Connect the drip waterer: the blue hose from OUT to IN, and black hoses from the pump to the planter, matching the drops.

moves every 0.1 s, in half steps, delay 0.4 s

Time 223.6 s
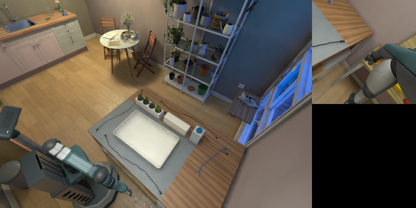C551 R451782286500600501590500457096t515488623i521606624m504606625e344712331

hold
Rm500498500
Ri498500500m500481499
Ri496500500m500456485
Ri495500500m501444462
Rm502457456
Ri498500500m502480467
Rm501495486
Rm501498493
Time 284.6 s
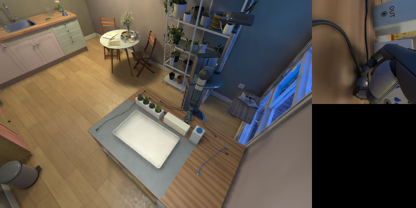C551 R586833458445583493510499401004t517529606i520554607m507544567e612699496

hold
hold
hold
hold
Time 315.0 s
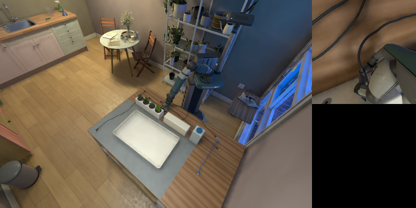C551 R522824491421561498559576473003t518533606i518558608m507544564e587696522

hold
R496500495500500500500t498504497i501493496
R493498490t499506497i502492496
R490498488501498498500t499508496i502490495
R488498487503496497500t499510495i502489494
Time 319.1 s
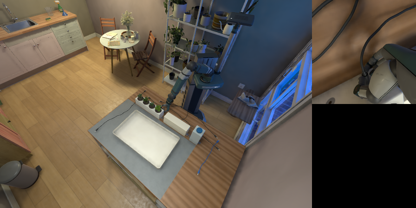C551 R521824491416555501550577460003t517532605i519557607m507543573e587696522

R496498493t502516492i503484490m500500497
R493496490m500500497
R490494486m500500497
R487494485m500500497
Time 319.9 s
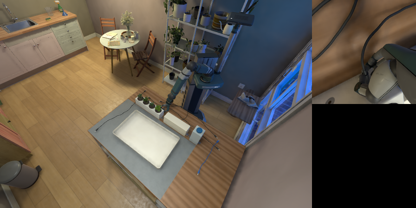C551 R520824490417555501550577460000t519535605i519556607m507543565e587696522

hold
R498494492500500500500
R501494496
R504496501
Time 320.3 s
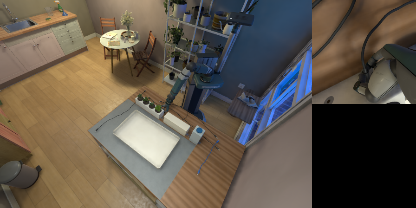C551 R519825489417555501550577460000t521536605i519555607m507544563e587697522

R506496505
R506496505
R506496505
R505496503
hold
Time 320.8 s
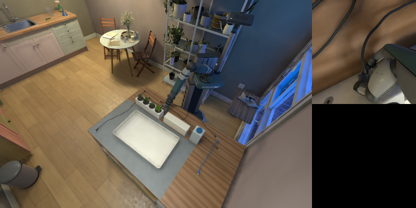C551 R520825490416555500550577460000t520535606i519554607m507545563e587697522

Rt500512493i502489493
R504496499t500504498i501496498
R501496498t500499500i500501500
R502496499t500497500i499503499
R506496505t499495500i499505499
R506498507t498490500i498513499m500499505
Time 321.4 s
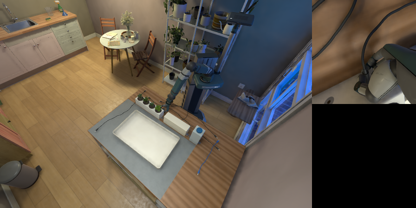C551 R520825490416555501550577460000t519535606i519555608m507545563e587697522

R507500508t497490500i498513499m500498507
R504500505500500500500t498496500i499508500m500498507
Ri500501500m499500506
Rt500502500m499500505
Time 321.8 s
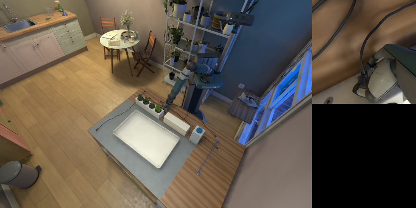C551 R521824490416555501550577460006t519531606i518559608m507545563e587696522

hold
Rt500505500i500495501m500500502
R498500501t500504500
Ri500495500
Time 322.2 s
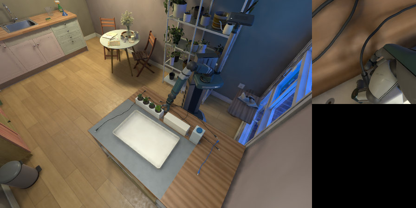C551 R521824491416555501550577460016t517525607i517569607m506544571e587696522

Rt500502500i501494500
Rt500502500i501494500
Rt501502500i501495500
Rt500503500i500494500
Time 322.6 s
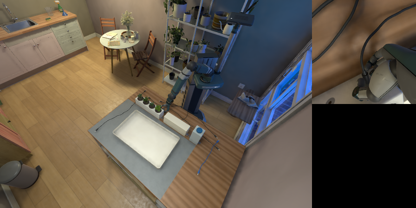C551 R521824491416555501550577460011t517528607i517565608m506543574e587696522

Rt500503500i500499500
Rt500504500i500500499
Rt500499499i500498498
Rt500502498i501494497m500500499
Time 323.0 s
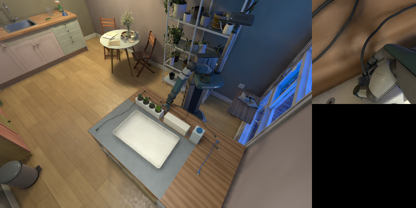C551 R521824491416555501550577460005t518531607i518559608m506543574e587696522

Rt501505497i502491496m500500497
Rt501508496i502490495
R500498500t501509496i502490495m500500497
Rt501514493i502486492m500500497
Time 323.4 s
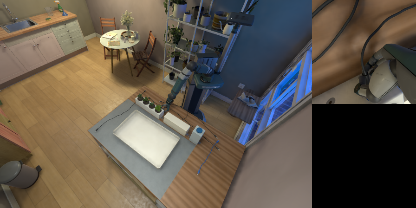C551 R521824491416555501550577460003t518533606i518558608m506544574e587696522

R499498498t502514492i503485491m500500497
R496496495t502515492i502484490m500500497
R493496490t501514493i502486492m500500497
R490494486t501515493i503484491m500500497
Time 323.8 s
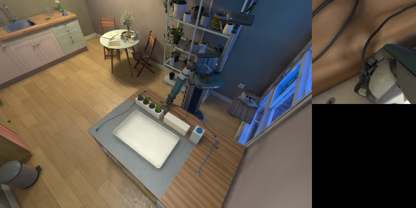C551 R521824491416555501550577460000t518534605i519556607m506544571e587696522

R487492485t501515492m500500497
R487494485
R493494485i503486489m500501498
Rt500514493i503486490m500501498
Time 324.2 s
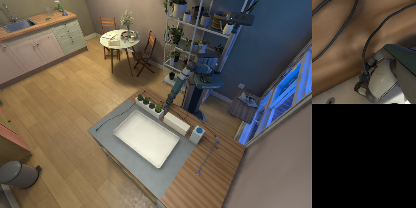C551 R520824491417555501550577461000t519535605i519555607m506544567e587696522

R503488489
hold
Rt500516491i504485488
hold
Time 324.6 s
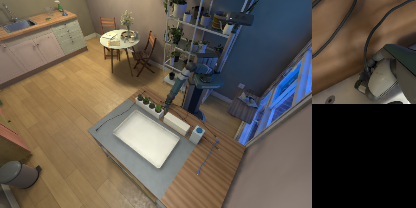C551 R518825490417555501550577460000t520539604i520550607m506544564e586698522

hold
R502490491t500518490i504485487
R503490495
R506490498
R509490503
hold
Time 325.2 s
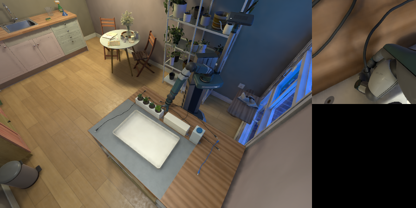C551 R519825489417555501551577460000t521539606i519548608m506545563e586698522

R509492502
R509492502
hold
Ri504485487
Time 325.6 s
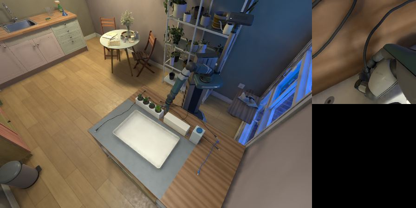C551 R519825490416555500550577460000t521539607i519549609m506545563e587697522

R506492498t499511494i502493493m500500502
R505492496t497498498i499508499m500499507
R508492500t497489500i498515500m500497508
R509492503t497489498i498519498m500499509
R509494510t497490499i499516498
R505500515500502500500t498493500i499508499m500501504
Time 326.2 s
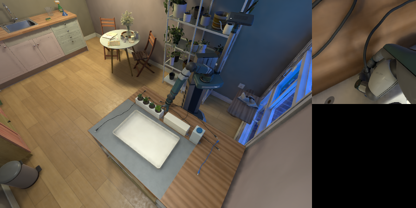C551 R519825490416555501550577460000t520539607i519549609m506544563e587697522

Rt500497501i500501500
hold
hold
hold
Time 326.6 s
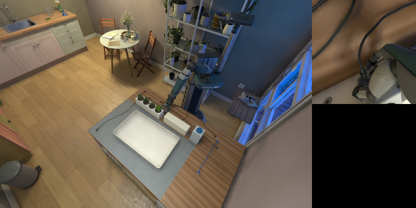C551 R521824490416555501550577461014t517527606i517569607m506543573e587696522

R505500503
R512500505
R511500503
hold
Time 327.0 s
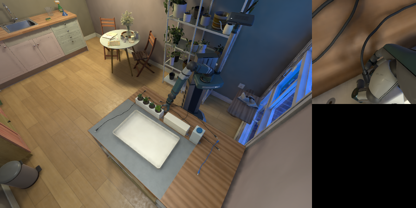C551 R521824491416555501550577460015t517525607i517568607m506543574e587696522

hold
hold
Rt500505499i500495500
hold
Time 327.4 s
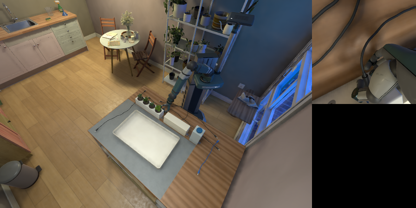C551 R523824492416555501550577460015t517525607i517568607m506543574e588695522

Rt500504500
Rt500502500i501495500
Ri501495500
Rt500497500
Ri501495500
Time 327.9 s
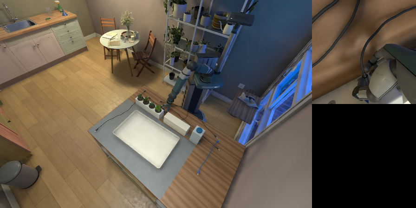C551 R522824492416555501550577460009t518529606i518565608m506543574e588695522

Ri500495500
Ri500495500
Ri500495500
Rt500502499i500499499m500500499
